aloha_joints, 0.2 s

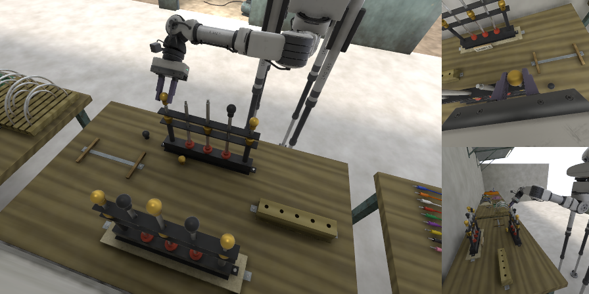R joints 2 109 92 98 116 93 -100, 718 -405 1086, 71 1 -70, 2 -100 0, 29. Torso joints 663. Base. Camera 1213 -74 1556, -61 -15 -78, -31 95 5
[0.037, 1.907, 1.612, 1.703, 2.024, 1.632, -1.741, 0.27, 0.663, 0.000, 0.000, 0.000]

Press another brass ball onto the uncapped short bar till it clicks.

[0.037, 1.902, 1.617, 1.708, 2.030, 1.630, -1.748, 0.00, 0.663, 0.000, 0.000, 0.000]
